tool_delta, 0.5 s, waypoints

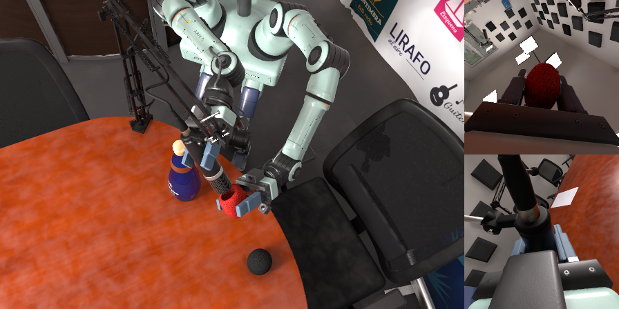R -34 797 376, -28 20 -94, -76 55 34, 44. L 44 937 328, -69 -36 -64, 70 -56 -44, 53. Camera 1211, 4 90 44, 100 -5 0

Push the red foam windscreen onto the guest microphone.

R500500500500500500490 L477500510500500500498
